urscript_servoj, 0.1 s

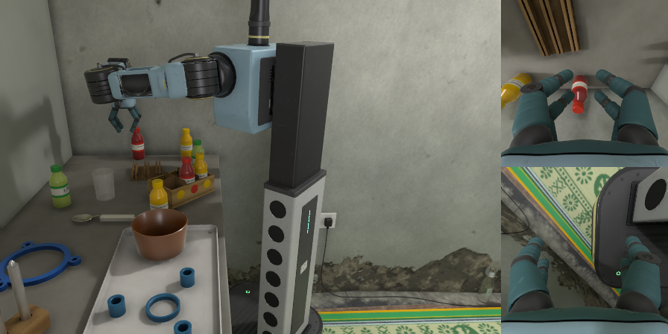R joints -19 12 -30 36 -162 27 105, -9 -259 430, -25 0 -97, 0 100 0, 112, tips 19 -66 131, 19 66 131, -19 66 131, -19 -66 131. L joints 81 27 -82 77 -98 87 89, 559 108 961, 5 -7 -100, 77 64 0, 31, tips 19 24 131, 19 -24 131, -19 -23 131, -19 23 131. Torso joints 722. Base. Camera -574 940 1359, 52 -77 -38, -82 -57 3
servoj([-0.3326, 0.2121, -0.5273, 0.6325, -2.8319, 0.4690, 1.8405]) # right
rq_move(0) # right
set_thumb([0.019, -0.066, 0.131]) # right
set_index([0.019, 0.066, 0.131]) # right
set_middle([-0.019, 0.066, 0.131]) # right
set_ring([-0.019, -0.066, 0.131]) # right
servoj([1.4158, 0.4746, -1.4272, 1.3432, -1.7190, 1.5205, 1.5473]) # left
rq_move(184) # left
set_thumb([0.019, 0.024, 0.131]) # left
set_index([0.019, -0.024, 0.131]) # left
set_middle([-0.019, -0.023, 0.131]) # left
set_ring([-0.019, 0.023, 0.131]) # left
set_torso([0.722])
set_base([0.000, 0.000, 0.0000])

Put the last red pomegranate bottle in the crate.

servoj([-0.3383, 0.2119, -0.5260, 0.6421, -2.8459, 0.4727, 1.8537]) # right
servoj([1.4145, 0.4851, -1.4256, 1.3529, -1.7178, 1.5191, 1.5465]) # left
rq_move(183) # left
set_thumb([0.018, 0.024, 0.132]) # left
set_middle([-0.019, -0.024, 0.131]) # left
set_ring([-0.019, 0.024, 0.131]) # left
set_base([0.012, -0.035, -0.0031])
